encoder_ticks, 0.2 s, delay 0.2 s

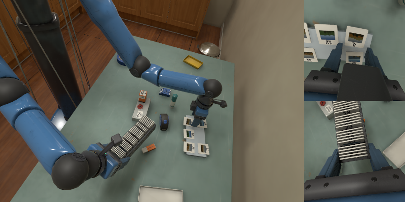R joints -25 55 46 38 -101 93, 590 170 169, -30 53 -79, 87 49 0, 62. L joints 40 34 71 0 -105 -164, 501 572 48, 0 0 -100, -83 56 0, 54. Torso joints 639. Base. Camera 822 127 773, -53 31 -79, 38 92 11
1765,2671,2570,2486,895,3108,62,2507,2440,2852,2049,851,179,54,639,0,0,2048

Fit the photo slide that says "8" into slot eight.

1766,2671,2570,2489,895,3108,52,2507,2438,2828,2050,877,180,54,639,0,0,2048
